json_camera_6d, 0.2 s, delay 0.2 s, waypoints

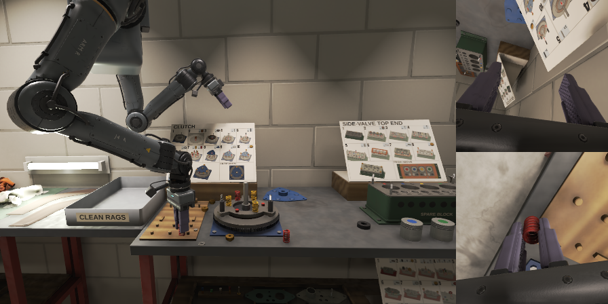R -146 237 790, 2 98 18, -60 -13 79, 21. L -4 -218 1151, 62 75 22, -14 -17 98, 76. Base. Camera 419, -2 -98 -18
{"right": {"position": [-0.146, 0.237, 0.790], "rotation": [-0.797, 0.126, -0.591, -0.603, -0.127, 0.787], "gripper": 0.021}, "left": {"position": [-0.004, -0.218, 1.151], "rotation": [-0.773, 0.634, 0.004, -0.136, -0.172, 0.976], "gripper": 0.076}, "base": [0.000, 0.000, 0.000]}

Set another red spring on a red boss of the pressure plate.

{"right": {"position": [-0.117, 0.199, 0.802], "rotation": [-0.799, 0.121, -0.589, -0.601, -0.127, 0.789], "gripper": 0.000}, "left": {"position": [-0.004, -0.218, 1.151], "rotation": [-0.773, 0.634, 0.005, -0.136, -0.173, 0.976], "gripper": 0.076}, "base": [0.000, 0.000, 0.000]}
